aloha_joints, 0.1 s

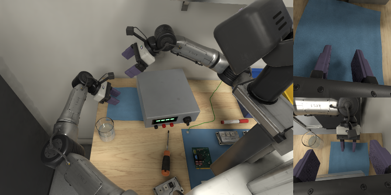R joints 80 16 -63 87 -93 64 -10, 581 85 263, 17 75 -64, 97 -23 0, 94. L joints 65 29 -66 61 -62 87 -89, 600 144 43, -33 -72 -61, -91 41 0, 40. Torso joints 340. Base. Camera 67 274 771, 53 -30 -80, -41 -91 7
[1.139, 0.510, -1.152, 1.063, -1.081, 1.519, -1.551, 0.42, 1.404, 0.277, -1.105, 1.526, -1.621, 1.115, -0.172, 1.00, 0.340, 0.000, 0.000, 0.000]

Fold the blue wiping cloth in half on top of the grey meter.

[1.120, 0.502, -1.154, 1.055, -1.092, 1.504, -1.566, 0.42, 1.404, 0.277, -1.105, 1.526, -1.621, 1.115, -0.172, 1.00, 0.340, 0.000, 0.000, 0.000]
